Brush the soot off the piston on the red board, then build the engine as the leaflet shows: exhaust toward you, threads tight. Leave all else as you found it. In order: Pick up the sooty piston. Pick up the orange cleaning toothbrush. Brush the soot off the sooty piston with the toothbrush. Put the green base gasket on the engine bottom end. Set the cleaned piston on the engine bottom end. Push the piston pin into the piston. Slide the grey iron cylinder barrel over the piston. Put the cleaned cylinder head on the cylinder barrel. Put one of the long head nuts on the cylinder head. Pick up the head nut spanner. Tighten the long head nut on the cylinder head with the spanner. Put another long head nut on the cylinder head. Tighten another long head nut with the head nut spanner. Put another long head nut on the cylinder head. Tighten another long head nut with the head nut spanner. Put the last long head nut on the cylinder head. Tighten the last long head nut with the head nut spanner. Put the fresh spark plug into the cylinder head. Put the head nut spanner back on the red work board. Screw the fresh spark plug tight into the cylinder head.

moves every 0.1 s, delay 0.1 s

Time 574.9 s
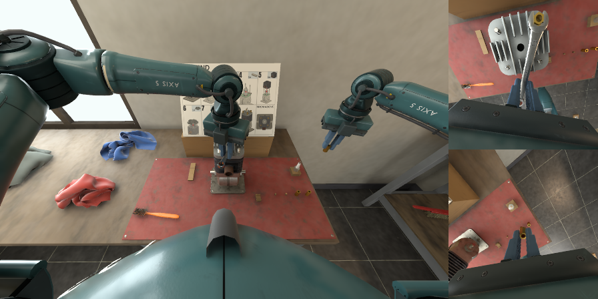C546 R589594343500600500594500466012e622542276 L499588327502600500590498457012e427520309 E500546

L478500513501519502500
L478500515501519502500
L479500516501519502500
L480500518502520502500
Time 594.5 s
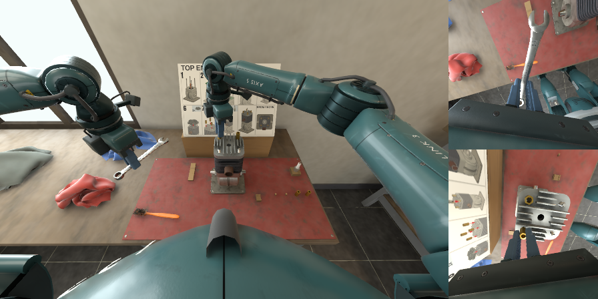C546 R495587352500600499527499404012e558538313 L439580311499600500586501449012e375525272 E500546

R499500501500559500500
R499500501500560501500
R499500501500560501500
R499500501500559500500
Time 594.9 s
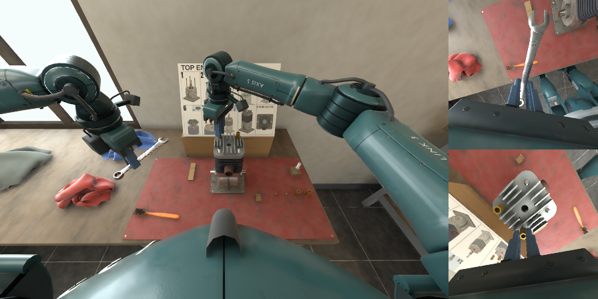C546 R495587352500600499445499417012e558539313 L439579311499600500586501449012e375525272 E500546

R499500501500559500500
R499500501500559500500
R499500502500559500500
R499500502500560500500
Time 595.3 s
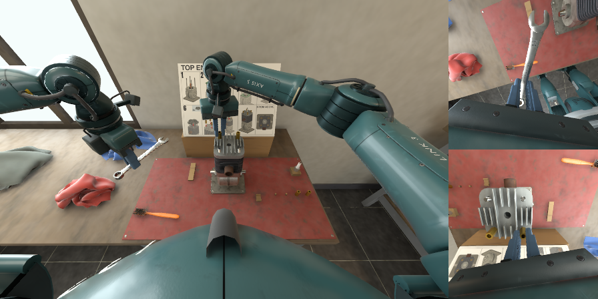C546 R494587352500600500401500488012e559539313 L439579311499600500586501449012e375525272 E500546

R500500502500560500500
R500500502501559500500
R500500502501559500500
R500500502500559500500
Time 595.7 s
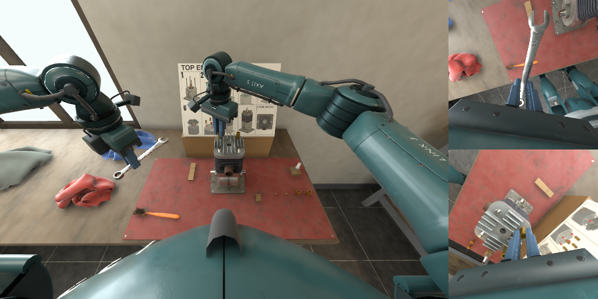C546 R494587352500600500426500567012e559539313 L439579311499600500586501449012e375525272 E500546

R500500501500560500500
R500500501501558500500
R500500501501553500500
R500500501500543500500
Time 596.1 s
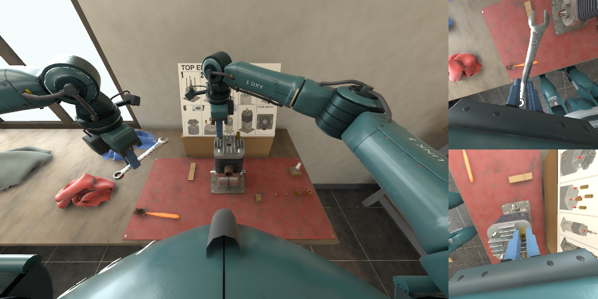C546 R494587352500600500502500600012e558540313 L439579311499600500586501449012e375525272 E500546

R500500501500525500500
R500500501501509500500
hold
hold
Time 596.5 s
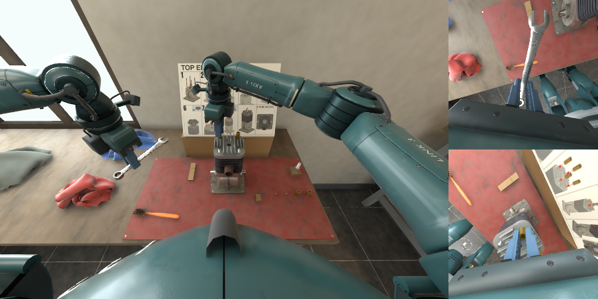C546 R494587352500600500533500595012e558540313 L439579311499600500586501449012e375525272 E500546

R500500501500500500510
hold
hold
hold
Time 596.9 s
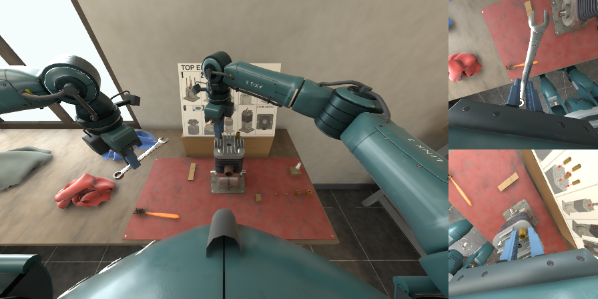C546 R494587352500600500533500594022e558540313 L439579311499600500586501449012e375525272 E500546

R501500499501497500500
R501500500501483500500
R500500500500467500500
R499500500500454500500
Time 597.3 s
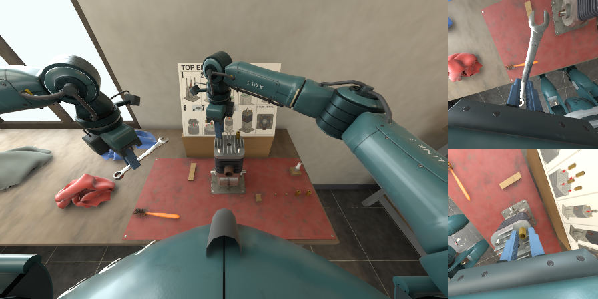C546 R495587352500600501517499599022e559540313 L439579311499600500586501449012e375525272 E500546

R499500500500446500500
R500500500500443500500
R500500500500443500500
R500500500500442500500
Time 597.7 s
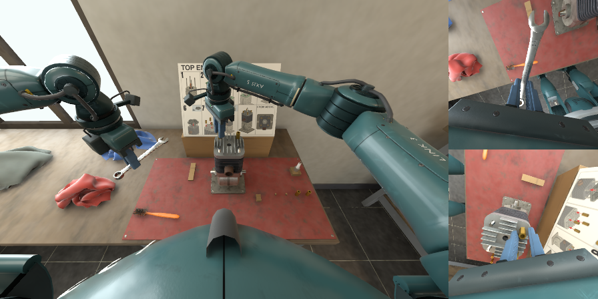C546 R494587352499600500443499582022e559539313 L439579311499600500586501449012e375525272 E500546

R500500500501442499500
R500500500501442500500
R500500499500442500500
R501500500500442500500
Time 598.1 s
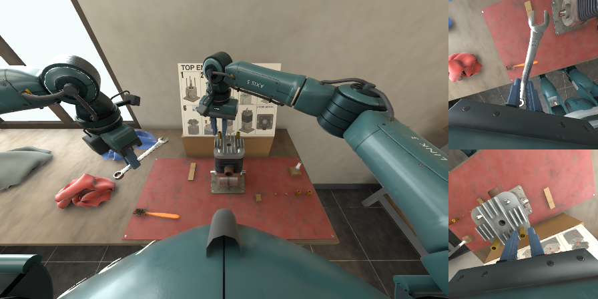C546 R494587352499600500401499512022e559539313 L439579311499600500586501449012e375525272 E500546

R500500500500442500500
R500500500500442500500
R500500500501442500500
R500500500501442500500
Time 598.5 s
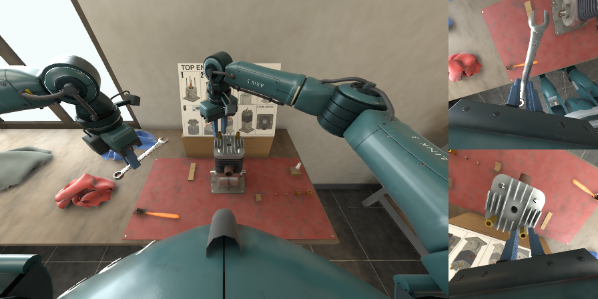C546 R494587352499600499425499434022e559538313 L439579311499600500586501449012e375525272 E500546

R500500500500442500500
R500500500500442500500
R500500500500442500500
R500500500500442499500
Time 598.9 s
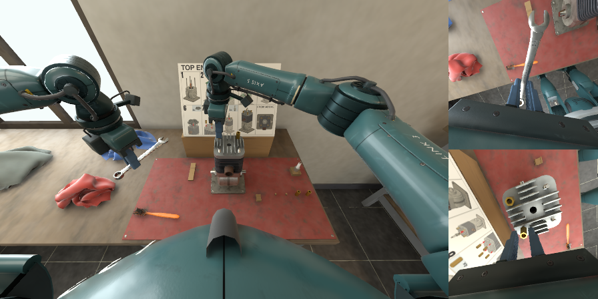C546 R495587352500600499500499400022e559538313 L439579311499600500586501449012e375525272 E500546

R500500500500442499500
R500500500500442500500
R500500500500442500500
R500500500500442500500
